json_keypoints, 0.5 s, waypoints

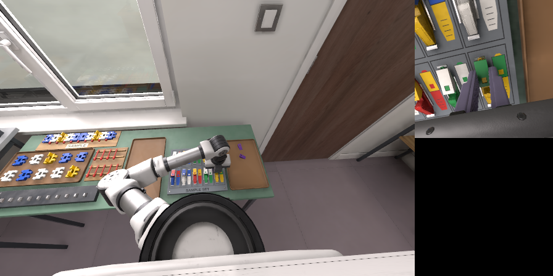R 564 -70 29, 1 0 -100, 0 -100 0, 16. Base. Camera 244 -5 720, 61 -4 -79, -6 -100 0
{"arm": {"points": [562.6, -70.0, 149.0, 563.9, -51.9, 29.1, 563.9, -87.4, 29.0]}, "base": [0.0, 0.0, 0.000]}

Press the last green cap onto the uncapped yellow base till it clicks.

{"arm": {"points": [562.7, -70.1, 147.2, 563.9, -35.9, 27.3, 563.9, -103.5, 27.1]}}
